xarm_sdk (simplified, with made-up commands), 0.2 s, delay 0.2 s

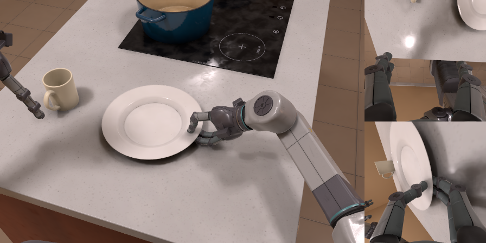R 766 22 29, 7 78 -62, -5 -62 -78, 0, tips 0 -3 143, 12 11 146, -12 11 146. L 571 368 208, 0 0 -100, 0 -100 0, 126, tips 0 75 145, 12 -74 147, -12 -74 147. Camera 173 -167 753, 63 23 -74, 32 -95 -2
right.set_servo_cartesian([765.6, 22.0, 29.2, -128.3, -0.2, -5.0])
right.set_gripper_position(0)
right.move_thumb(0.0, -3.2, 143.2)
right.move_index(11.5, 11.3, 146.0)
right.move_middle(-11.5, 11.3, 146.0)
left.set_servo_cartesian([570.6, 368.0, 207.6, 180.0, 0.1, 0.0])
left.set_gripper_position(850)
left.move_thumb(0.0, 75.1, 145.4)
left.move_index(11.5, -74.1, 146.5)
left.move_middle(-11.5, -74.1, 146.5)

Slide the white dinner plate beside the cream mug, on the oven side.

right.set_servo_cartesian([770.2, 75.8, 29.3, -128.3, -0.3, -5.1])
right.move_thumb(0.0, 2.6, 139.5)
right.move_index(11.5, 2.8, 142.8)
right.move_middle(-11.5, 3.6, 142.6)
left.set_servo_cartesian([570.4, 368.5, 207.1, 180.0, 0.1, 0.0])
